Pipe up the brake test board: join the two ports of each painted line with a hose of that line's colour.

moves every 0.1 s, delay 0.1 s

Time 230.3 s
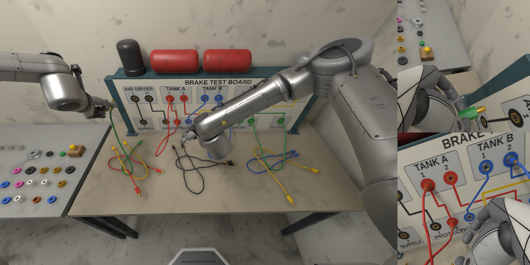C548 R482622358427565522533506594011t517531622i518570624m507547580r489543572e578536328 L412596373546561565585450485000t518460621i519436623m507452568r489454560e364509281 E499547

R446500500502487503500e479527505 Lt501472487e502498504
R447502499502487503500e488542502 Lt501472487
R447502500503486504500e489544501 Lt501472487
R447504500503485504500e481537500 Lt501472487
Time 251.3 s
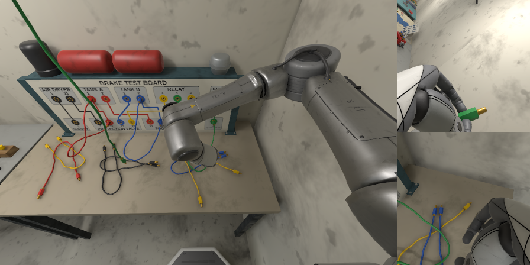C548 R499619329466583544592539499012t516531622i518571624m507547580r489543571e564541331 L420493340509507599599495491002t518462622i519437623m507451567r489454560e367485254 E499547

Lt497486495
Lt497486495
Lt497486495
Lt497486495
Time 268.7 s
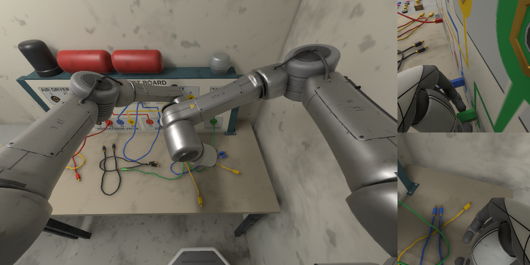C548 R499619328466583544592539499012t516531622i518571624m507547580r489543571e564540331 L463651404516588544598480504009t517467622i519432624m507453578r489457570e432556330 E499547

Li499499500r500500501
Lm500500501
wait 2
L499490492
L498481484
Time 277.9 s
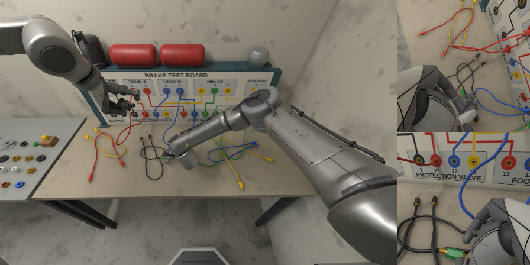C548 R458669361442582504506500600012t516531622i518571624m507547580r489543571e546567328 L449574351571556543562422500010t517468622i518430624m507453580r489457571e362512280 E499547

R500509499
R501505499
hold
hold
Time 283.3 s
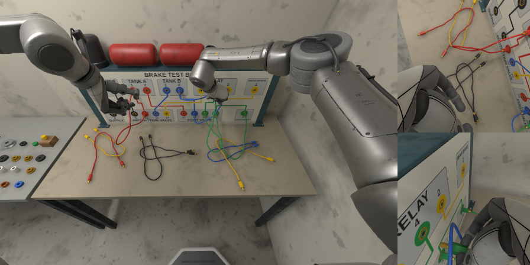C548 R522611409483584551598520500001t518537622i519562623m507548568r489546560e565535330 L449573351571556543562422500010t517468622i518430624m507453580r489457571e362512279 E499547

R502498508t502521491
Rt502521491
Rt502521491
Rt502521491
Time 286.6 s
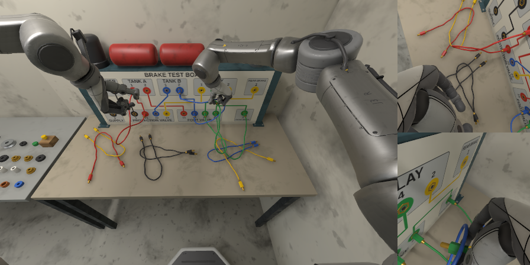C548 R523611395482598509597517515001t518537622i519562623m507548568r489546560e567534330 L449573351571556543562422500010t517468622i518430624m507453580r489457571e362512279 E499547

R500499487481493494500t502521491
R500499488482493494500t502521491
R500499488482493494500t502521491
R501500489485495495500t502521491
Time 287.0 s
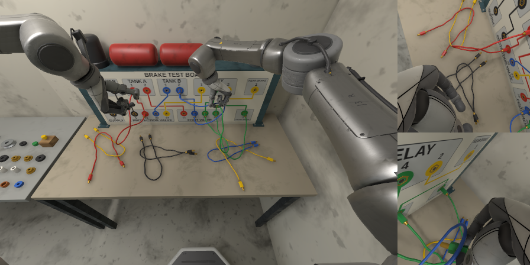C548 R523611390489598485597514520001t518537622i519562623m507548568r489546560e561536331 L449573351571556543562422500010t517468622i518430624m507453580r489457571e362512279 E499547

R501500491489496496500t502521491
R501499494494498498500t502521491
R501499497497499499500t502521491
Rt502521491
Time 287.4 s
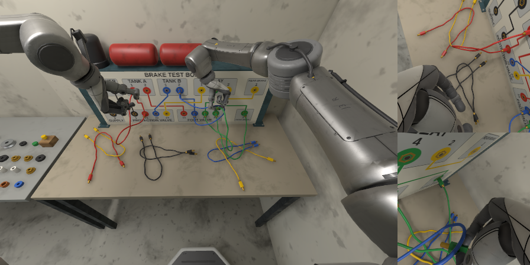C548 R523611386496595468596512523001t518537622i519562623m507548568r489546560e555539331 L449573351571556543562422500010t517468622i518430624m507453580r489457571e362512279 E499547

Rt502521491
R502499498t502521491
Rt502521491
Rt502521491
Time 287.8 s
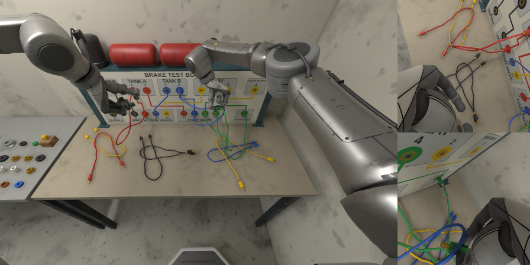C548 R523611386496594467596512523001t518537622i519562623m507548568r489546560e554539331 L449573351571556543562422500010t517468622i518430624m507453580r489457571e362512279 E499547

R502499495t502521491
R504499485499499499500t502521491
R507499473497498499500t502521491
R510498459495497498500t502521491e522483498
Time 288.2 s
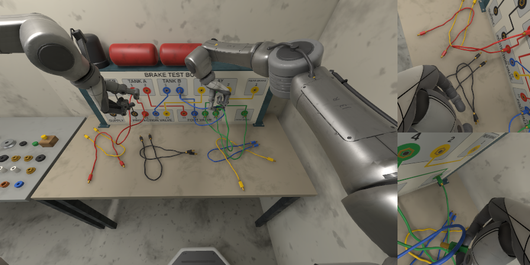C548 R523611383497594467596512524001t518537622i519562623m507548568r489546560e556538331 L449573351571556543562422500010t517468622i518430624m507453580r489457571e362512279 E499547

R512499452494497498500t502521491e519475497
R511499458495498498500t502521491e513479497
R508499471496499498500t502521491e506489498
R504499485497499499500t502521491e500495499
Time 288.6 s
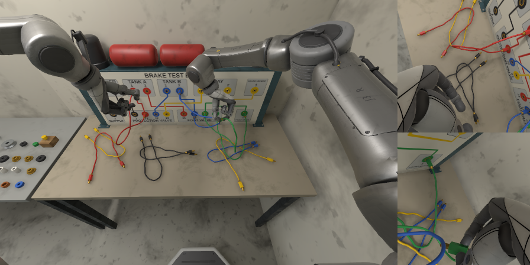C548 R527612367501592461596511527001t518537622i519562623m507548568r489546560e565530330 L449574351571556543562422500010t517468622i518430624m507453580r489457571e362512280 E499547

R502499495t502521491
Rt502521491
Rt501518493i503484491
Rt501512496i502489495m500501499r500501500
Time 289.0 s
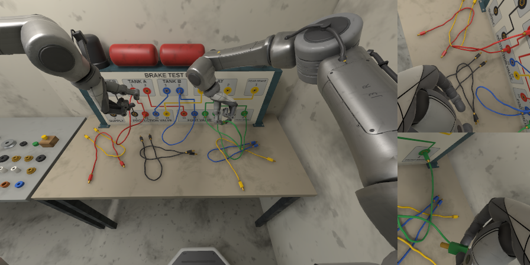C548 R528611363502591459596511528001t518537622i519562623m507548568r489546560e566528329 L449574351571556543562422500010t517468622i518430624m507453580r489457571e362512280 E499547

Rt501510497i499491496
R501499498t501510497
R501500498t501510497
hold
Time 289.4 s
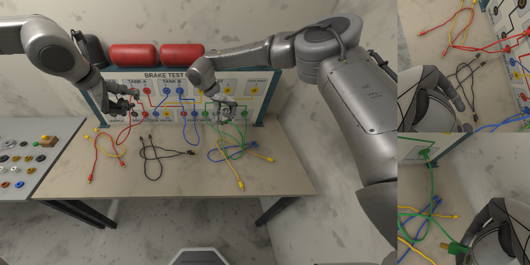C548 R528611363502591459596511528003t517537622i519562623m507549567r489547560e566528329 L449574351571556543562422500010t517468622i518430624m507453580r489457571e362512280 E499547

hold
hold
hold
hold
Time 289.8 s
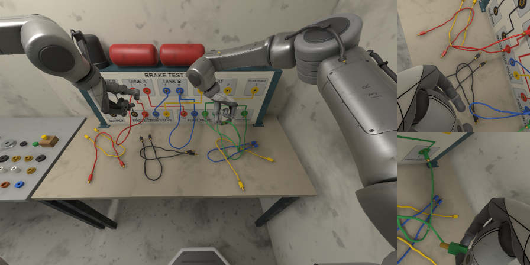C548 R528612363502591459596511528003t517537623i519562623m507549567r489547560e566528329 L449574351571556543562422500010t517468622i518430624m507453580r489457571e362512280 E499547

hold
hold
hold
hold
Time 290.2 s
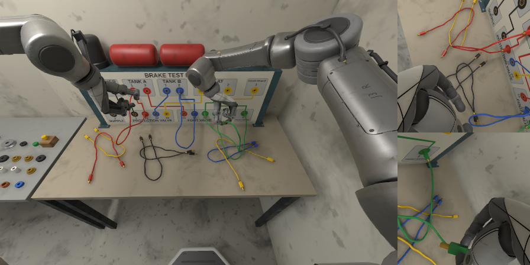C548 R528612363502591459596511528003t517537623i519562623m507549567r489547560e566528329 L449574351571556543562422500010t517468622i518430624m507453580r489457571e362512280 E499547

hold
hold
hold
hold
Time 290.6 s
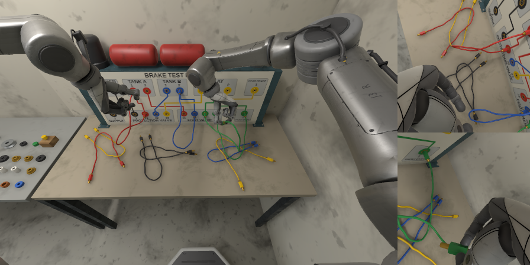C548 R528612363502591459596511528003t517537623i519562623m507549567r489547560e566528329 L449574351571556543562422500010t517468622i518430624m507453580r489457571e362512280 E499547

hold
hold
hold
hold
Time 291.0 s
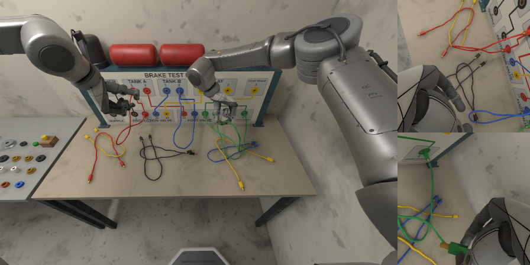C548 R528612363502591459596511528003t517537623i519562623m507549567r489547560e566528329 L449574351571556543562422500010t517468622i518430624m507453580r489457571e362512280 E499547

hold
R501499503503502501500
R500498509507504502500
R499498515512506504500
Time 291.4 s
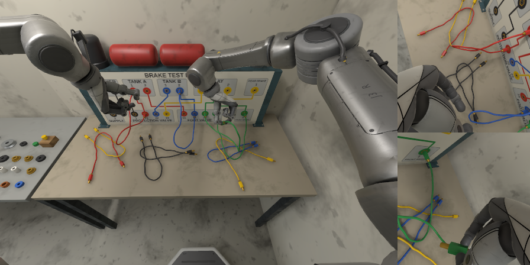C548 R527612364501592460596511527003t517537623i519562623m507549567r489547560e566528329 L449574351571556543562422500010t517468622i518430624m507453580r489457571e362512280 E499547

R498498520516507505500
R497498522518508506500t502512496i502490495m500499501
R497498522518508506500i502489494
R497498522518508506500t502515494i503487493r500499500
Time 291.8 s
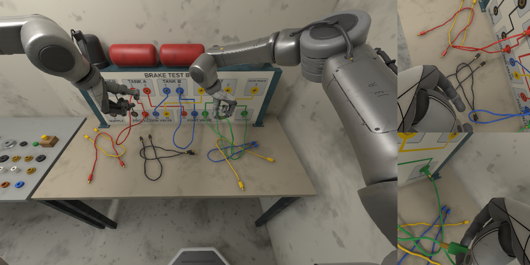C548 R526612373492598480597512520002t517537622i519562623m507549567r489547560e568526329 L449574351571556543562422500010t517468622i518430624m507453580r489457571e362512280 E499547

R497499522518508506500t502517493i503485492
R496499522518508506500t502519492i503483491
R497499522517508505500t503520491i503481489
R498499523517508505500t503521491i504480489
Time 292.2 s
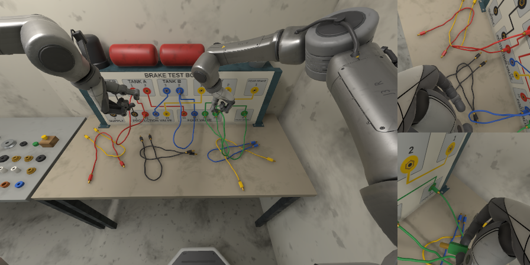C548 R524611385483598509598516511002t518537622i520562623m507548568r489546560e570525328 L449574351571556543562422500010t517468622i518430624m507453580r489457571e362512280 E499547

R499500525518508504500t502521491i503480489
R499500527518508503500t503521491
R500500529518509502500t503521491i504481489
R500500532517509501500t503521491
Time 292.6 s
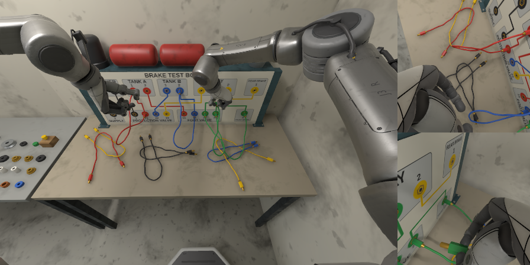C548 R523612397481592535598519504001t518537622i520562623m507548568r489546560e567527329 L449574351571556543562422500010t517468622i518430624m507453580r489457571e362512280 E499547

R500500534515507501500t503521491
R501500531510504501500t503521491
R502500525t503521491
R502499514t503521491
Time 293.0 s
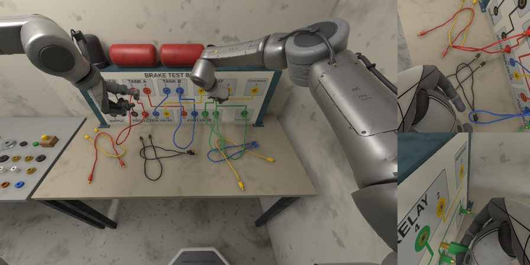C548 R523612410484584551598520499001t518537622i519562623m507548568r489546560e562530330 L449574351571556543562422500010t517468622i518430624m507453580r489457571e362512280 E499547

Rt503521491
Rt502519493i503483491
Rt502513495i502488494m500501499r500501500
Rt502510497i500491496
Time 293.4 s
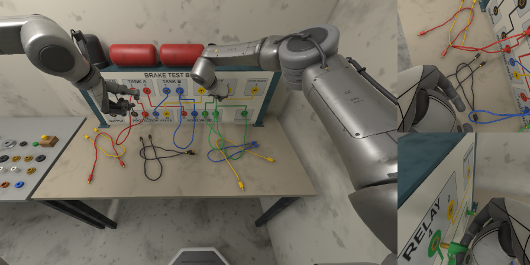C548 R523612414483584552598520499001t518537622i522562623m507548568r489546560e560532330 L449574351571556543562422500010t517468622i518430624m507453580r489457571e362512279 E499547

hold
hold
hold
hold
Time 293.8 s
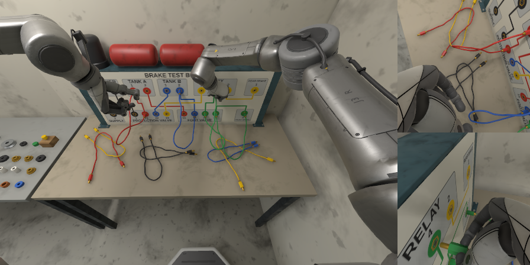C548 R523612414484584552598520499003t517537622i519563624m507549567r489547560e560532330 L449574351571556543562422500010t517468622i518430624m507453580r489457571e362512279 E499547

hold
hold
hold
hold
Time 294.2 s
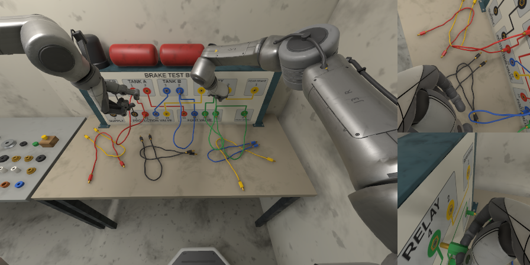C548 R523612414484584552598520499003t517537622i519563624m507549567r489547560e560532330 L449574351571556543562422500010t517468622i518430624m507453580r489457571e362512280 E499547

hold
hold
hold
hold
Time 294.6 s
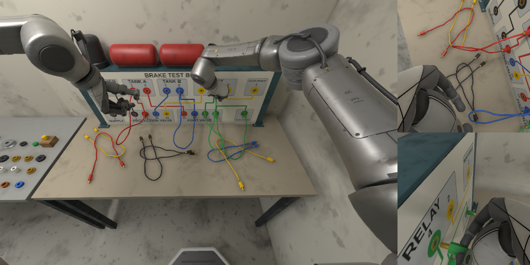C548 R523612414484584552598520499003t517537622i519563624m507549567r489547560e560532330 L449574351571556543562422500010t517468622i518430624m507453580r489457571e362512280 E499547

hold
hold
hold
hold
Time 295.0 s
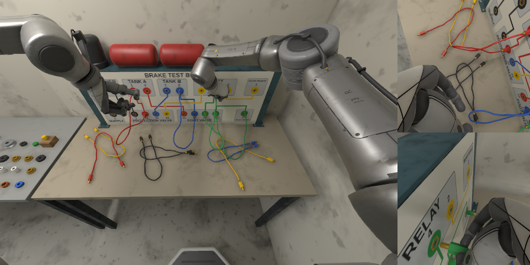C548 R523612414484584552598520499003t517537622i519563624m507549567r489547560e560532330 L449574351571556543562422500010t517468622i518430624m507453580r489457571e362512280 E499547

R501499502499500500500
R501500505498501500500
R501500505
R501499503
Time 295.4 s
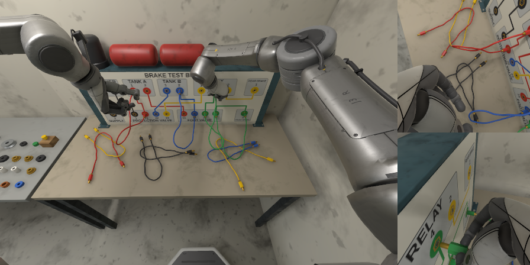C548 R523612416484585551598520498003t517537622i519563624m507549567r489547560e558533330 L449574351571556543562422500010t517468622i518430624m507453580r489457571e362512280 E499547

R501498502
R501499502
R501499503
R501499503
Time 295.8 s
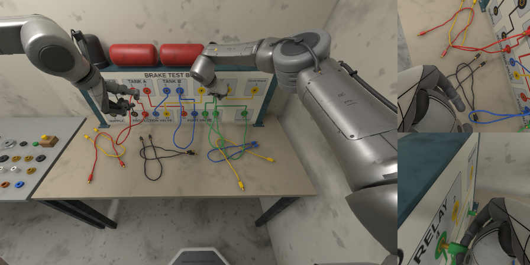C548 R523612417484585551598520497003t517537622i519563624m507549567r489547560e557535331 L449574351571556543562422500010t517468622i518430624m507453580r489457571e362512280 E499547

Rt502511496i501489495m500499501
Rt502513495i502487493r500499500
Rt503515494i503485492
Rt503517493i503484491
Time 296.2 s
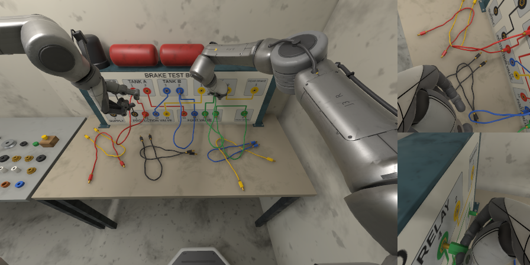C548 R523612418484585551598520497002t518537622i519562623m507548568r489546560e557535331 L449574352571556543562422500010t517468622i518430624m507453580r489457571e362512280 E499547

Rt503523491i504479488
R502498501t505533484i507471479r500500501
R502498503t505534482i507470477
R502498506t505534482i507469477
R502499510t505533482
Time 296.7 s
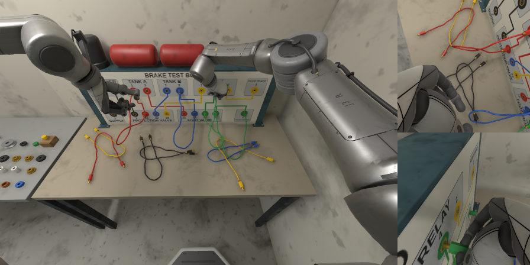C548 R523612419484585551598520498001t518538622i519562623m507548568r489546561e556536331 L449574352571556543562422500010t517468622i518430624m507453580r489457571e362512280 E499547

R502499513t505534482r500500499
R502498515t505533482i507470478
R502499513t504534482
R503499509501500500500t504533483
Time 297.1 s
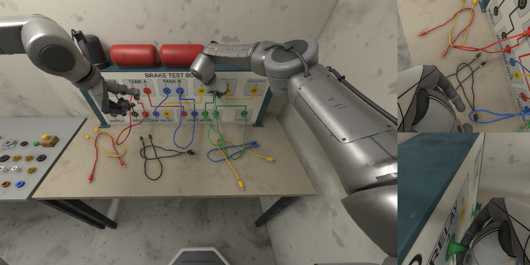C548 R523612423484585550598520497001t518538621i519562622m507548568r489546560e553539332 L449573352571556543562422499010t517468622i518430624m507453580r489457571e362513282 E499547

R503499504t504533483
R503499499t503526488i505476485
Rt501509497i502491496
R502498499t500500499i500500501
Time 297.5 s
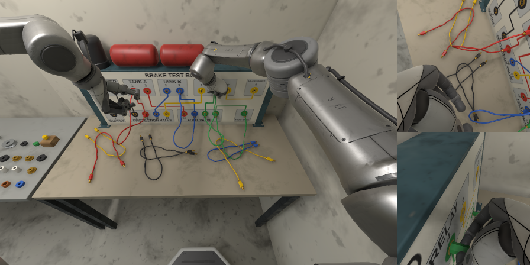C548 R523612421484584551598520498001t518538621i519562622m507548568r489546560e555537331 L449574352571556543562422500010t517468622i518430624m507453580r489457571e362513281 E499547

Rt500499500i500501500
hold
Ri500501499
Rt500498500i500502500
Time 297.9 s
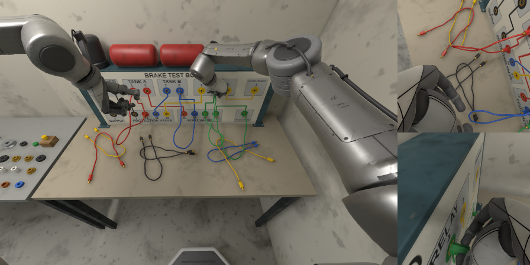C548 R523612421484585551598520498004t517535622i519564623m507548568r489546560e555537331 L449574351571556543562422500010t517468622i518430624m507453580r489457571e362512280 E499547

Ri499503500
Rt499498500
Rm500499503r500499503
Ri500502500m500499506r500498506
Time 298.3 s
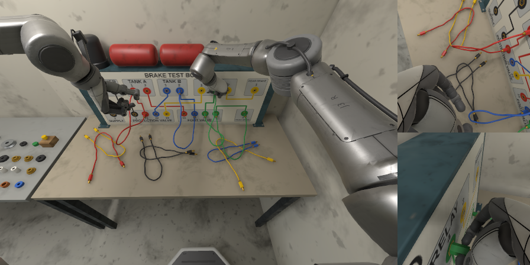C548 R523612421484585551598520498008t517533622i518567623m507548568r489546560e555537331 L449574351571556543562422500010t517468622i518430624m507453580r489457571e362512280 E499547

Ri500502501m500500506r500498508
Rm500500507r500498507
Rt500499501m500500506r500499505
hold
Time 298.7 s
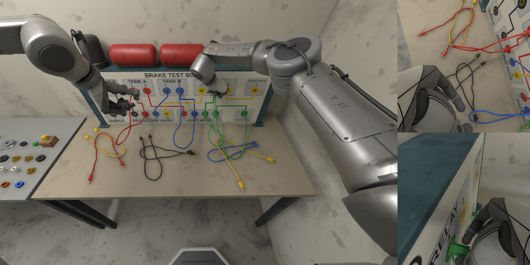C548 R523612421484585551598520498009t517533622i518569623m507547575r489544568e555537331 L449574351571556543562422500010t517468622i518430624m507453580r489457571e362512280 E499547

R502498497m499500502 L501500499t500501500i500499500
R503491492 L501503500500498503500
R505484483m500500501 L500508503501496507500
R506485468 L498518508501494513500
